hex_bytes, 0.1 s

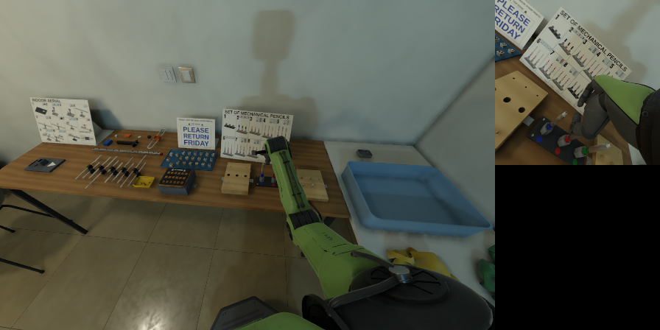R 96 566 595, 2 100 9, 2 -9 100, 7, tips 18 31 106, 18 63 108, 7 44 74, -10 40 66. Base. Head -17 45. Camera 737, 0 71 70, 100 0 0

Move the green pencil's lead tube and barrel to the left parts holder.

6F37FF7FB80F8028D1ED7800800800800800800800800800800800800800800800800800
